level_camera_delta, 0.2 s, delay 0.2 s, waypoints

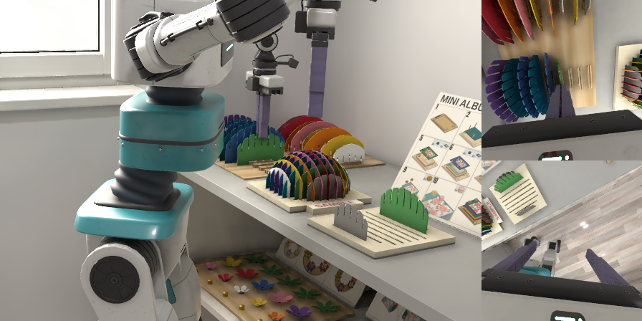R 144 247 1400, 0 100 0, -11 0 -99, 128. L 80 478 2187, 1 100 0, 48 0 -88, 2. Base. Camera 573, 1 25 97, 100 -4 0

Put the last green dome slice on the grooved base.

R500500500 L500448500500500500498 B500500500
